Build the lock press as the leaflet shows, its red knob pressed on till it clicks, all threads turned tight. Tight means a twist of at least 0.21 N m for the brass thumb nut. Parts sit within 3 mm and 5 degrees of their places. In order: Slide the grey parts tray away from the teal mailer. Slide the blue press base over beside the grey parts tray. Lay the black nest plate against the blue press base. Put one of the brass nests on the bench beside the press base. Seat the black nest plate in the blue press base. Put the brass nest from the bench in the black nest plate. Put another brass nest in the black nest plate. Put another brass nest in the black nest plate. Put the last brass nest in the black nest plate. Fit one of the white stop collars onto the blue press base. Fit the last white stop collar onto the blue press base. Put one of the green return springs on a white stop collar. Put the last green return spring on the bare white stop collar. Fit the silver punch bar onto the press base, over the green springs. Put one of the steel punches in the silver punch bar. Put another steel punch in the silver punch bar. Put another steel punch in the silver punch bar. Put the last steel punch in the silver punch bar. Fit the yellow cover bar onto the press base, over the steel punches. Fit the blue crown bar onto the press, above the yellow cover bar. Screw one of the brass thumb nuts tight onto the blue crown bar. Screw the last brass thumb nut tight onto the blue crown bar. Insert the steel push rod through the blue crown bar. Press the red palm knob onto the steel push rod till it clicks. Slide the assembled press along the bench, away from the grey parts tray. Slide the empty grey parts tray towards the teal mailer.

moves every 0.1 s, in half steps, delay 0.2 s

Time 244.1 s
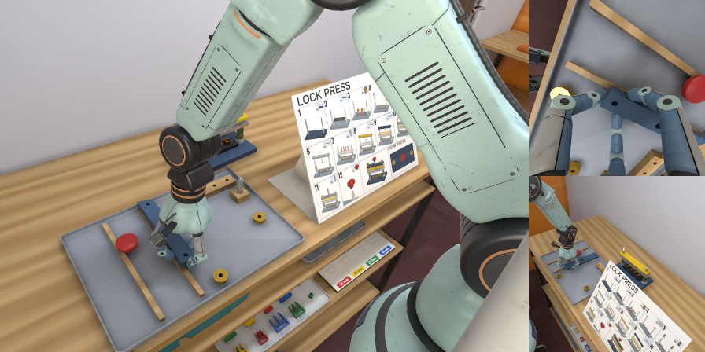C540 R475646362494599490437503578038t500475646i523513646m475514646e525511350

R499496499501498493500t500504499i491496497
R499496499504500493500t500505498i490496496m512497496
R499496499504500493500t500506497i488495495m513497495
R499496499503498494500m514496495
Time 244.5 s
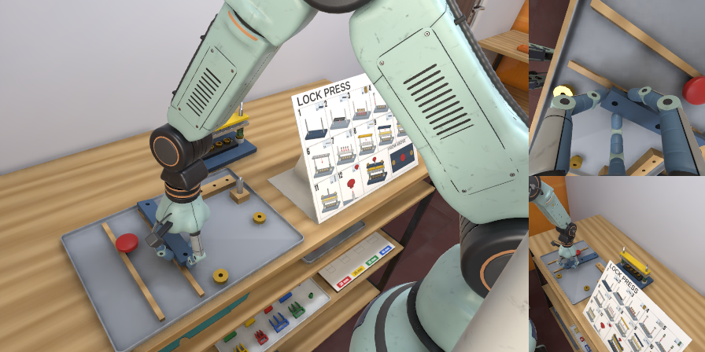C540 R475645362499600492437505578038t500475646i523514646m475514646e523511349

R499496499503498494500
R499496499503500494500m514497495
R499496499504500493500
R497496500504500493500t500505498
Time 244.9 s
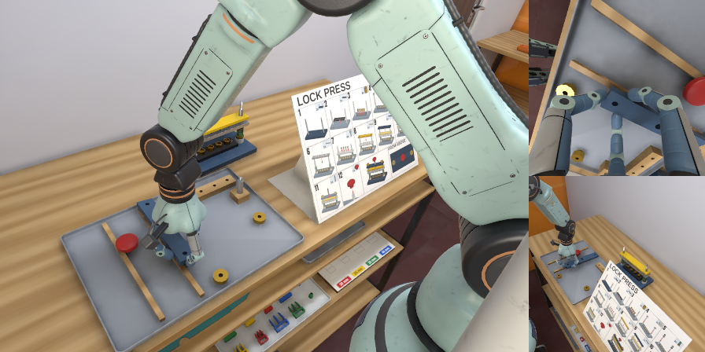C540 R475645361503600494437507578037t500476645i523514646m475514646e522512348

R499496499503498494500
R499496499503498494500
R499496499501500493500
R499496499501500493500
